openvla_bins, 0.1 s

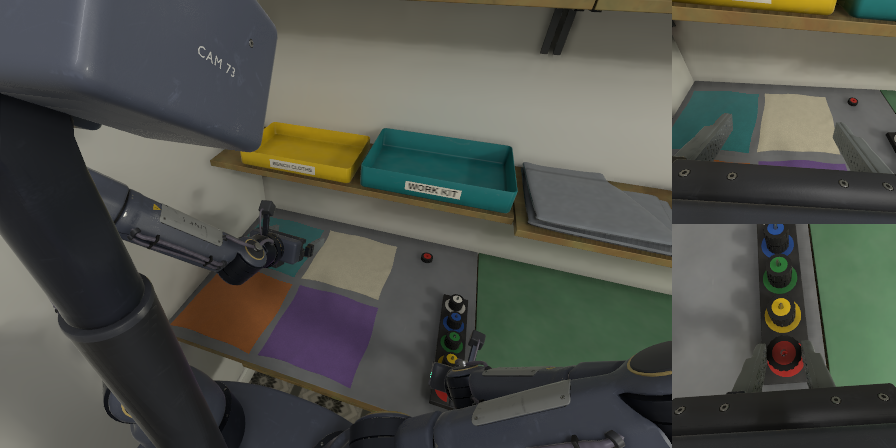R 258 337 766, 18 30 94, 94 21 -25, 37. L -93 28 827, 34 -17 92, 92 24 -30, 110. Base. Camera 819, 1 -78 -62

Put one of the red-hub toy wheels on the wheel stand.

128 130 129 128 128 128 65 128 128 128 128 128 128 255 128 128 128
